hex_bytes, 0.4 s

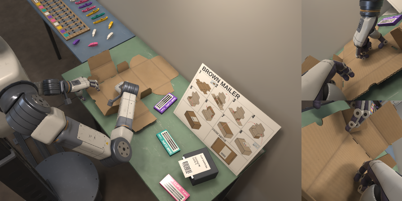R -140 1147 848, 14 98 12, -57 -2 82, 28, tips 16 17 107, 16 76 108, 6 44 74, -10 40 66, -21 39 59. L -309 1101 841, 25 95 18, -77 31 -56, 71, tips 15 -4 124, 23 -89 126, 6 -90 125, -10 -40 66, -21 -39 59. Base. Camera 1927, 0 81 59, 100 0 0

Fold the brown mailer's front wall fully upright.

800800800800800800ABB8008008008008008008008008008008008008008008007F579989C8008008005C98017C480080083180080083E800800800800800800800800800800
